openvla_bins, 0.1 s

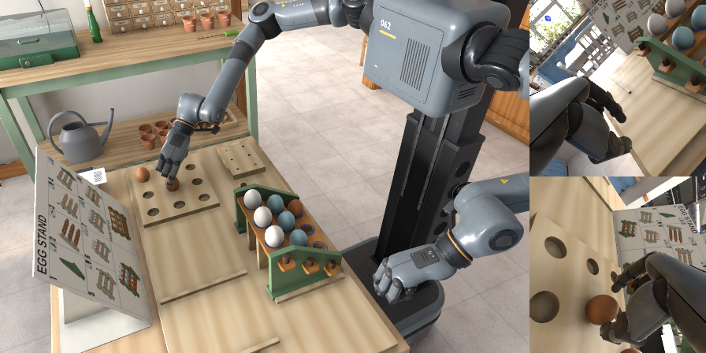R -281 1 1177, -37 77 53, -13 52 -85, 29, tips 17 15 124, 26 77 125, 6 44 74, -13 41 67. L 244 222 759, -11 79 61, 98 0 18, 10, tips 17 -27 123, 25 -64 125, 6 -44 75, -13 -40 66. Base. Camera 812, -2 -77 -63

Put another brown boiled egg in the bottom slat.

128 131 129 128 128 128 78 128 128 128 128 128 128 128 128 128 128 128 128 128 128 128 128 128 128 26 128 128 128 128 128 128 128 128 128 128 128 128 128 128 128
